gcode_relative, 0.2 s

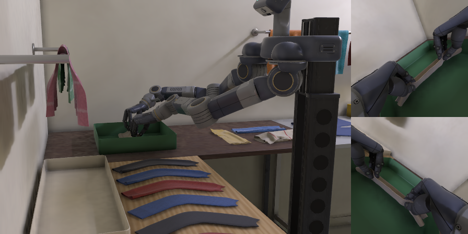R 618 -399 56, 20 33 -92, 83 44 34, 0, tips 14 37 125, 21 49 125, 3 49 126, -12 47 121, -27 49 110. L 585 -258 55, 31 -23 -92, -94 9 -33, 0, tips 15 -36 126, 24 -50 126, 3 -51 127, -12 -45 121, -27 -49 109. Base. Camera 524 1456 468, -6 -98 -19, -100 7 0

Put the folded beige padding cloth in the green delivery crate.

T1 G91 G1 X-5.9 Y-0.2 Z-6.2 A0.6 B-1.5 C-0.4 S0.0
T2 G91 G1 X-6.3 Y-0.9 Z-6.0 A0.2 B-1.3 C0.0 S0.0
